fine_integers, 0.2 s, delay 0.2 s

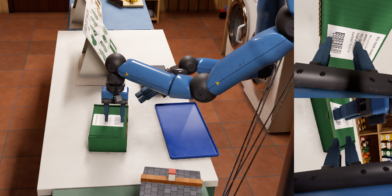R 528 -40 123, 79 40 -47, 50 4 87, 14. L 617 42 77, 2 1 -100, 100 7 3, 47. Base. Camera 432 1449 1017, 4 -86 -51, -100 -7 3
52767,-4001,12325,14282,18851,12763,1434,61655,4157,7749,21338,22856,327,4739,0,0,0

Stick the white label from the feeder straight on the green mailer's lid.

52819,-4010,12277,14289,18853,12758,1434,61625,4140,7145,21355,22870,300,4739,-7,11,1
